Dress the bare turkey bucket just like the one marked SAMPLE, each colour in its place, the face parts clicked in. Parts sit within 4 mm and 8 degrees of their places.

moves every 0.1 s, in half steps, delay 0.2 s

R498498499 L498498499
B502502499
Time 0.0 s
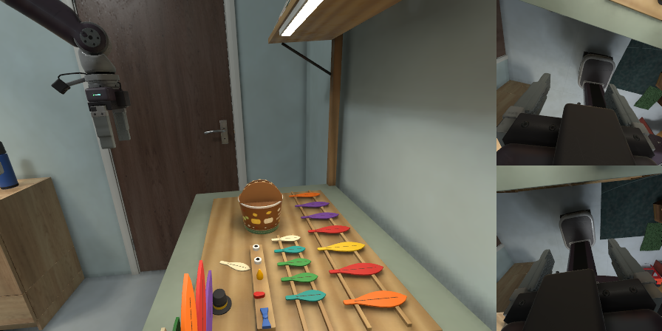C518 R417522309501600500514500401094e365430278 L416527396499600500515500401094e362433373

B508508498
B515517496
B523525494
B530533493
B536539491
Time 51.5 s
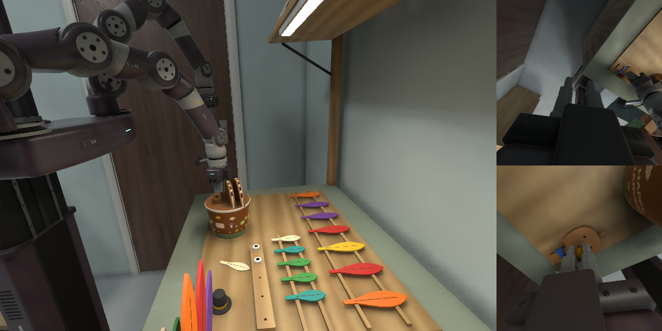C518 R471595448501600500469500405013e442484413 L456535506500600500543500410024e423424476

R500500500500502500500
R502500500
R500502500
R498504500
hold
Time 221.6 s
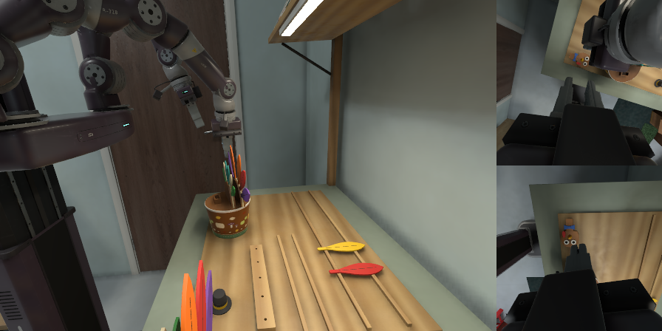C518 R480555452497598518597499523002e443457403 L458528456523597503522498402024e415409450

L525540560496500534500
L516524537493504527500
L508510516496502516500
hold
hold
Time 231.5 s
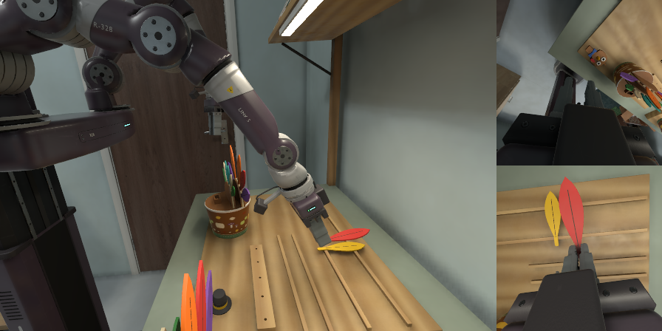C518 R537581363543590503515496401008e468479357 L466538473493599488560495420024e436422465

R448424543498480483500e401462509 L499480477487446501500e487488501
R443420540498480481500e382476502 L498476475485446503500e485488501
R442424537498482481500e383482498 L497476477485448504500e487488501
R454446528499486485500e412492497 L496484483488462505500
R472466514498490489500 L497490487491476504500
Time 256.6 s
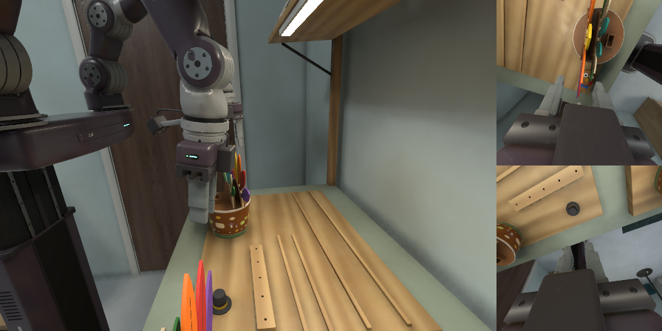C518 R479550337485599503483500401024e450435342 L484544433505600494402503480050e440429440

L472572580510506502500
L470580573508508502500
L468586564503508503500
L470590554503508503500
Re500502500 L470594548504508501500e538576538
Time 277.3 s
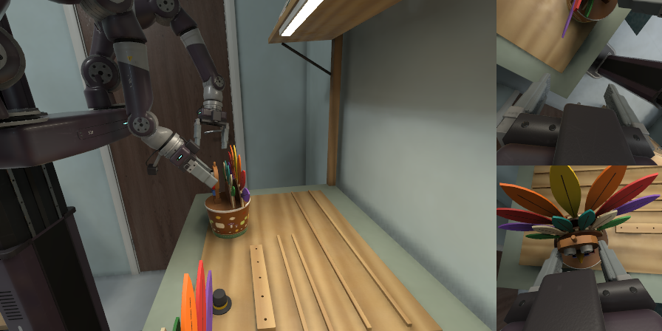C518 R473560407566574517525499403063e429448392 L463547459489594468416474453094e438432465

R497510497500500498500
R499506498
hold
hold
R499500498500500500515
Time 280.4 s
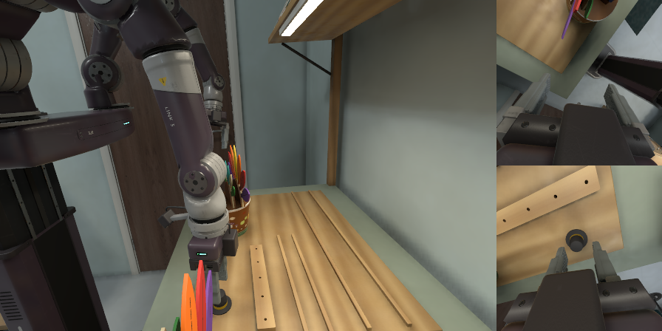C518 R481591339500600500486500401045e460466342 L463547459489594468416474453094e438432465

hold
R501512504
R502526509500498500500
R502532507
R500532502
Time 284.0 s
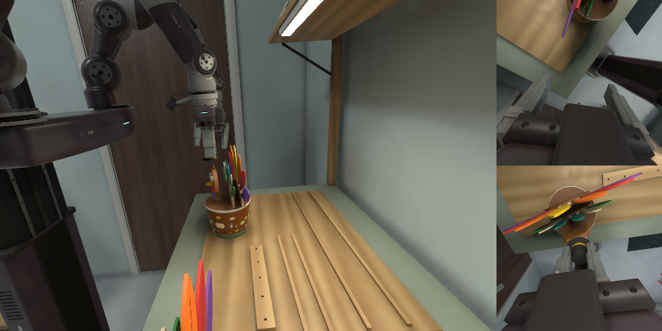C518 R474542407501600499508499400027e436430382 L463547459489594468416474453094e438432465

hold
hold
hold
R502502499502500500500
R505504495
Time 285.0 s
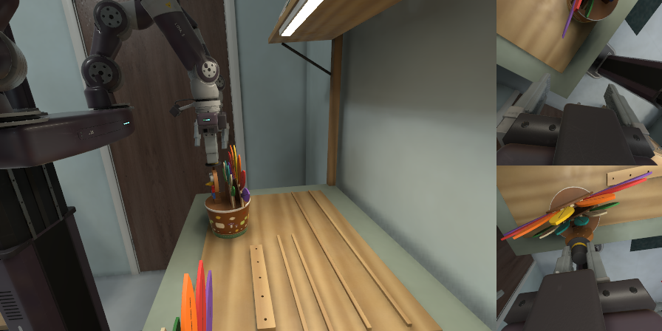C518 R474546407501600501507501400027e438433383 L463547459489594468416474453094e438432465

R499504498
R499506498
R499508498
R499508498
R499508498
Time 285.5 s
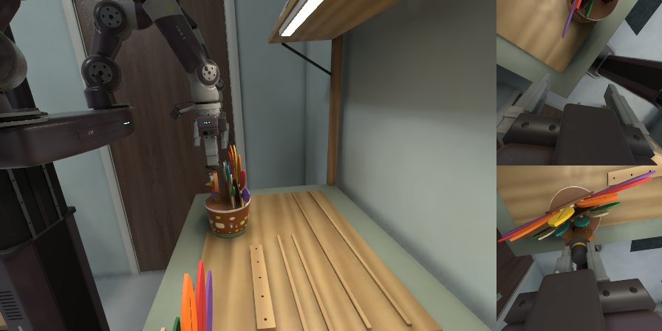C518 R474548407501600501507501400027e439434384 L463547459489594468416474453094e438432465

R499508498
R498508500
hold
R499498498
hold
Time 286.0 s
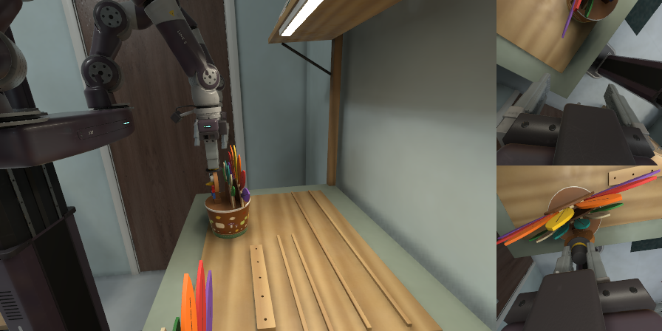C518 R474550407501600501507500400027e440436384 L463547459489594468416474453094e438432465

hold
hold
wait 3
R497498497500500500514
hold
hold
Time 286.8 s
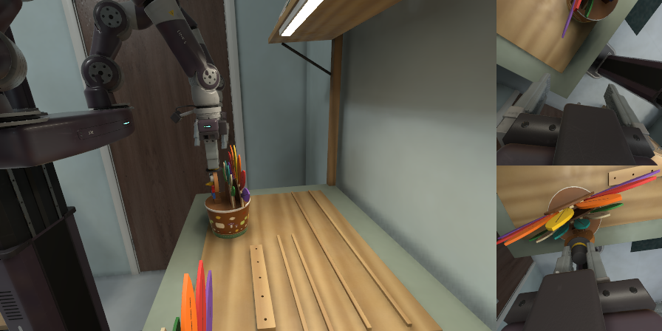C518 R475550407501600501507501400027e440436384 L463547459489594468416474453094e438432465

R498498500
R498494500
R499476498
R498454493
R495438478
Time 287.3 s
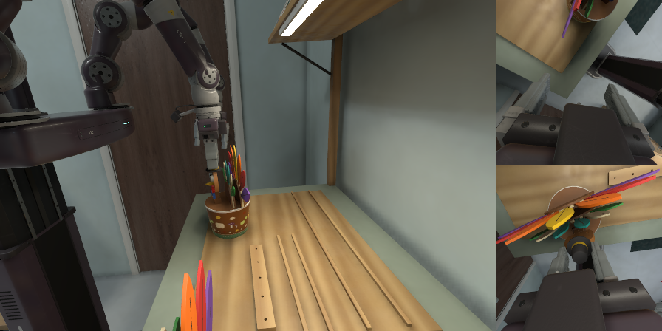C518 R474549407500600501507501400041e440436384 L463547459489594468416474453094e438432465

R492434457
R491446428500504500500
R489466409500508500500
R487480400500510502500
R486484398498512501500
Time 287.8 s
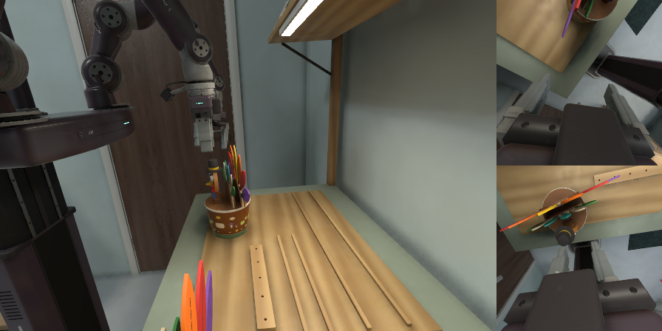C518 R473534396501600501506501400041e433425376 L463547459489594468416474453094e438432465

R487486400498514501500
R488488406498514501500
R489492425498512501500
R490494448
R494498474
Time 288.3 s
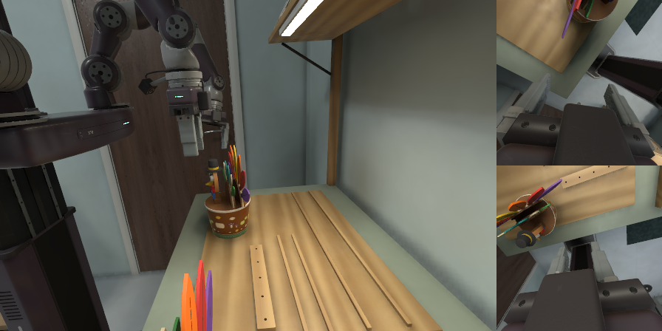C518 R471530371501600501494502400041e428419362 L463547459489594468416474453094e438432466

hold
hold
hold
R497498497
hold
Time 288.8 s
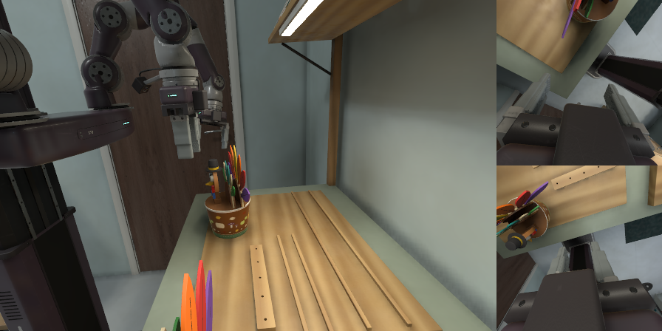C518 R470530367500600501493501400041e428418359 L463547459489594468416474453094e438432465

hold
hold
hold
hold
hold
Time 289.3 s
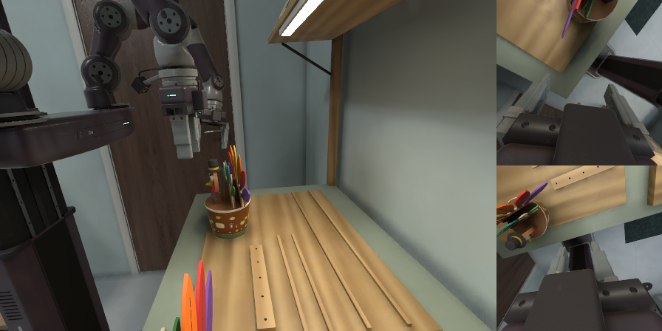C518 R470530366500600500493500400041e427418359 L463547459489594468416474453094e438432465

hold
hold
hold
hold
hold
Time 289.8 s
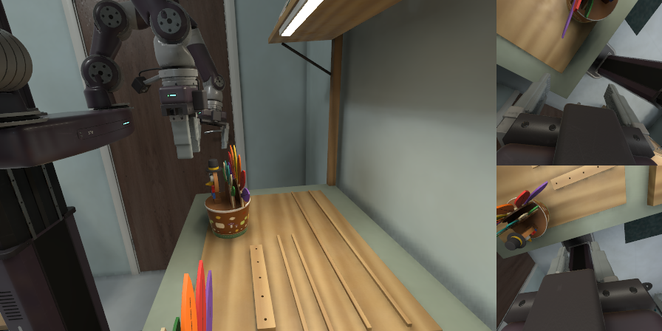C518 R470530366500600500493500400041e428418359 L463547459489594468416474453094e438432465

done
